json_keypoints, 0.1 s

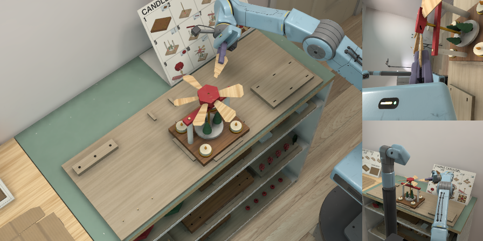R 594 346 226, -63 77 -12, 44 22 -87, 2. Base. Camera -96 1037 1400, 43 -33 -84, -66 -75 -5
{"arm": {"points": [669.3, 253.8, 240.8, 589.2, 343.6, 235.2, 598.6, 348.2, 216.3]}, "base": [0.0, 0.0, 0.000]}

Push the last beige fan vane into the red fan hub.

{"arm": {"points": [666.9, 257.0, 240.3, 587.2, 347.0, 233.8, 595.9, 351.3, 216.4]}}
